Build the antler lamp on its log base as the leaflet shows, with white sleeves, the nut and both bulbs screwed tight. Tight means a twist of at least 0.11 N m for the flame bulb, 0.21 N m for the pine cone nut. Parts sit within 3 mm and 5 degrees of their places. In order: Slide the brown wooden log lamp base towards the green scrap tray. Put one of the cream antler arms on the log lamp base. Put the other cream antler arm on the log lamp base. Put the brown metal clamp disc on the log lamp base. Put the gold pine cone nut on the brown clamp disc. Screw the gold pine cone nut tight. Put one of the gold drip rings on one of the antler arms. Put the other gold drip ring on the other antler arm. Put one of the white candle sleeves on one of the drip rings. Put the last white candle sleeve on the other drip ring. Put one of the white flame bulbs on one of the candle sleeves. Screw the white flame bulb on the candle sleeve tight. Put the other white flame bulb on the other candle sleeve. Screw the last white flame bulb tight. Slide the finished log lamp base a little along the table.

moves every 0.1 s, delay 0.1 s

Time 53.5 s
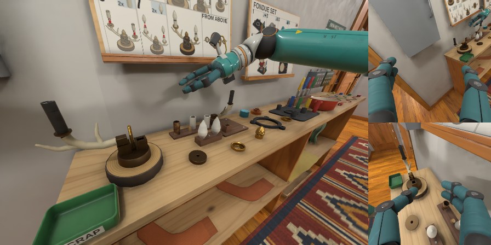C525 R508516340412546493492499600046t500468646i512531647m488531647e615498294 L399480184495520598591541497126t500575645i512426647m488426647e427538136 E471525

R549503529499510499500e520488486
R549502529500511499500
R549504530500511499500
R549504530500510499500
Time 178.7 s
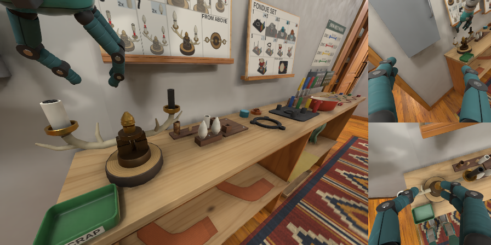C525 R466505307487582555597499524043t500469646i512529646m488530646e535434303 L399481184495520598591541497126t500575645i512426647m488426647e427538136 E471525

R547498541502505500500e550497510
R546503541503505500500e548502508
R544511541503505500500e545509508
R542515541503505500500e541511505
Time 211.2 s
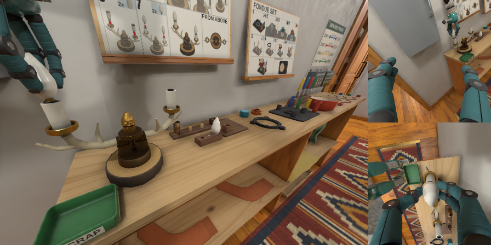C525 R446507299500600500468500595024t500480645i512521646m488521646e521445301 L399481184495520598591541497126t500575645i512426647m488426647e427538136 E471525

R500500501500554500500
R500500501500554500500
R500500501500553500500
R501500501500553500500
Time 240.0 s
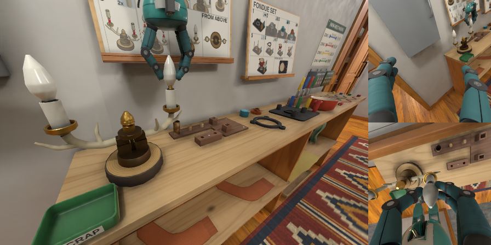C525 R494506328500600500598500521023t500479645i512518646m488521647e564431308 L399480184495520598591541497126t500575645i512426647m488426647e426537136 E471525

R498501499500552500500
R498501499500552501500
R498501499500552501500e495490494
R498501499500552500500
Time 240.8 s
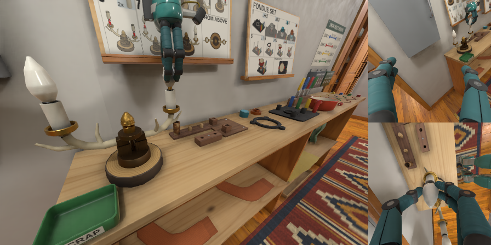C525 R495506328500600500513500401023t500479645i512518646m488521647e560422302 L399481184495520598591541496126t500575645i512426647m488426647e426538136 E471525

R497501499500553500500e494493495
R497501500500552501500
R498501500500552501500i500492498m500489497e500500500
R497501500500552500500
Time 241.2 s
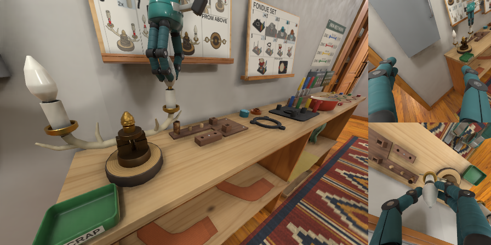C525 R495506328500600500439500421023t500479645i512517646m488520647e558420300 L399480184495520598591541497126t500575645i512426647m488426647e426538136 E471525

R498501500500552500500
R498501500500552500500
R498502500500553500500
R498501500500549500500
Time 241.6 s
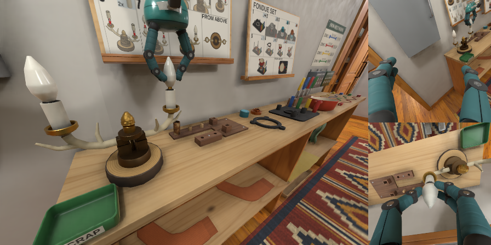C525 R495506328501600500403501476023t500478645i512517647m488520647e556417298 L399480184495520598591541497126t500575645i512426647m488426647e427538136 E471525

R499501500500530501500
R499501500500511501500
hold
hold
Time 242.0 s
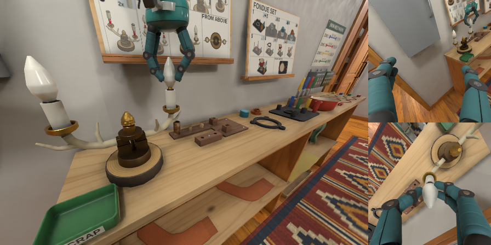C525 R495506327500600500403500524023t500478645i512517647m488520647e554415296 L399480184495520598591541497126t500575645i512426647m488426647e427538136 E471525

Rt500506498i500496499m500494499
R499501500500498500500t500501500i500499500m500499500
R499501500500494500500t500499500i500502500m500501500
R499501500500491500500t500498500i500503500m500503500
R500500501500487500500t500497500i500504500m500504500
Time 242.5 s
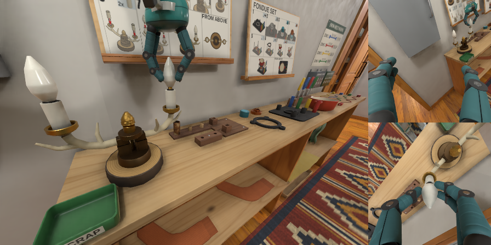C525 R494506327500600500402500519026t500476646i512518647m488521647e554415296 L399480184495520598591541497126t500575645i512426647m488426647e427538136 E471525

R500499501500480500500t500496500i500508500m500505500
R500499501500467500500t500496500
R500500501500454500500t500499500
R500500501500448500500
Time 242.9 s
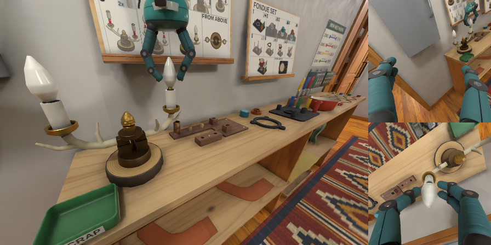C525 R494506328500600500401500488035t500472646i512524647m488525647e556417298 L399480184495520598591541497126t500575645i512426647m488426647e427538136 E471525

R501500501500448500500
R500500500500448500500
R499501500500447500500
R499501500500446500500
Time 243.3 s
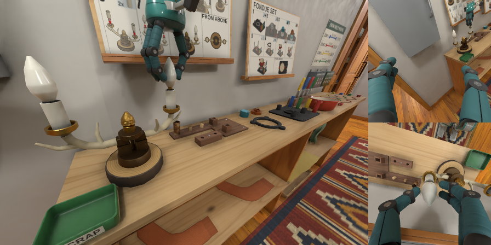C525 R494506328500600500437500422037t500472646i512526647m488526647e560422302 L399480184495520598591541497126t500575645i512426647m488426647e427538136 E471525

R500500501500447500500
R500500500501447500500e505508505
R500500500500447500500
R499500500500447500500
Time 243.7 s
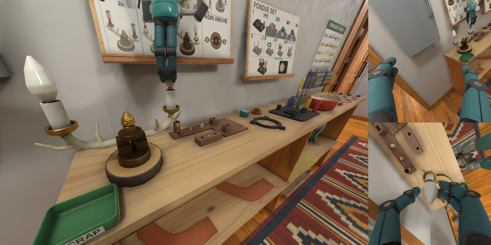C525 R494506328500600500512500401037t500473646i512527647m488526647e562427305 L399480184495520598591541497126t500575645i512426647m488426647e427538136 E471525

R499500500500447500500e503509505
R500500499500447500500
R500500499500447500500
R500501500500448500500e502507503
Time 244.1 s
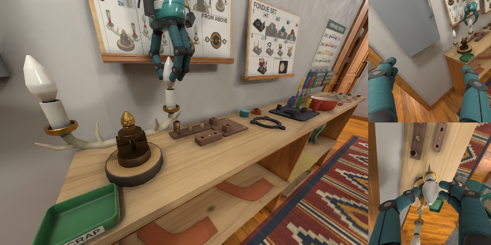C525 R494506328500600500585500447037t500473646i512527647m488526647e564432308 L399480184495520598591541497126t500575645i512426647m488426647e427538136 E471525

R500500500500447500500
R500500499500447500500
R500501499500447500500
R500500500500446500500e503506503
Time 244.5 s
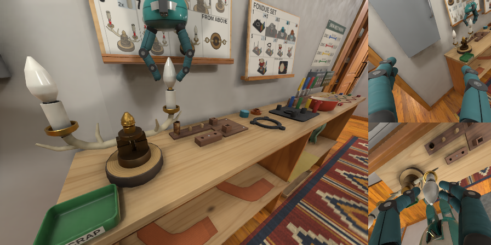C525 R494506327501600500597499523037t500473646i512527647m488526647e565436309 L399481184495520598591541497126t500575645i512426647m488426647e427538136 E471525

R501500500500447500500
R500500499500447500500
R500500499500447500500
R501501500500447500500e502506502
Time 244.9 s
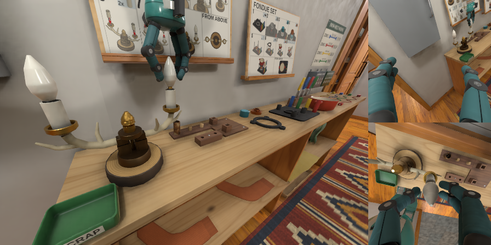C525 R494506327500600500561499580037t500473646i512527647m488526647e566438310 L399480184495520598591541497126t500575645i512426647m488426647e427538136 E471525

R501500500500447500500
R500499500500447500500
R500501500500447500500
R500501501500447500500e501505502
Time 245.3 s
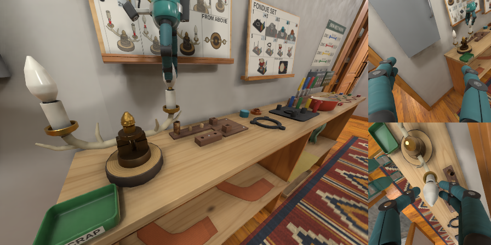C525 R494506327500600500486500599037t500473646i512527647m488526647e567441311 L399481184495520598591541497126t500575645i512426647m488426647e427538136 E471525

R501500501500447500500
R501499500500447500500
R501500500500450500500
R500500501500469500500
